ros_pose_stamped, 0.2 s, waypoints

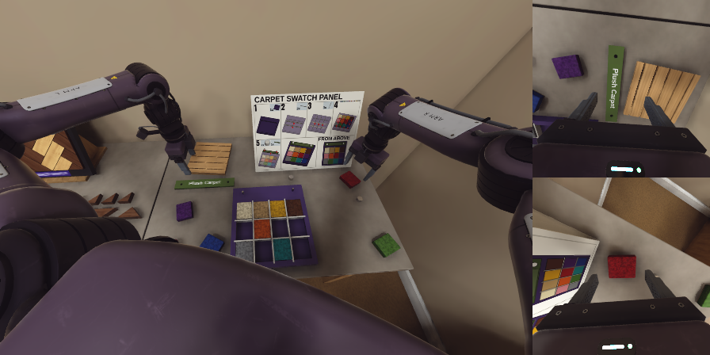R 642 -138 896, 0 0 -100, -55 -84 0, 85. L 411 445 941, 0 0 -100, 90 44 0, 85. Base. Head 22 55. Camera 124 29 1437, 54 21 -82, 37 -93 0
right_pose: {position: {x: 0.6421, y: -0.1375, z: 0.8962}, orientation: {x: 0.958, y: -0.287, z: 0.001, w: 0.000}}
right_gripper: {position: 0.0845}
left_pose: {position: {x: 0.4107, y: 0.4446, z: 0.9413}, orientation: {x: 0.531, y: 0.848, z: 0.001, w: 0.002}}
left_gripper: {position: 0.0845}
base: {forward: 0.0000, left: 0.0000, turn_left: 0.000}
head: {pan: 0.380, tilt: 0.952}

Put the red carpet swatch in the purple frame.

right_pose: {position: {x: 0.6399, y: -0.1379, z: 0.8856}, orientation: {x: 0.955, y: -0.297, z: 0.001, w: 0.001}}
left_pose: {position: {x: 0.4107, y: 0.4448, z: 0.9412}, orientation: {x: 0.531, y: 0.848, z: 0.001, w: 0.002}}
base: {forward: 0.0001, left: -0.0001, turn_left: 0.000}
